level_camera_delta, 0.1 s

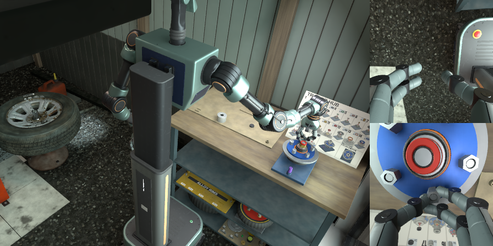R 708 1049 1238, 0 100 0, -87 0 49, 0, tips 0 -10 143, 12 15 147, -12 -5 139. L -233 1368 1434, -11 99 6, 73 12 -67, 30, tips 0 24 145, 12 -23 147, -12 -23 147. Base. Camera 2028, 4 62 79, 100 -6 0

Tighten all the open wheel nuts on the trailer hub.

R495504500500513500500t500522488i500475488m500499499 L500500500500500500501t500500500i500500500m500500500 B500500500
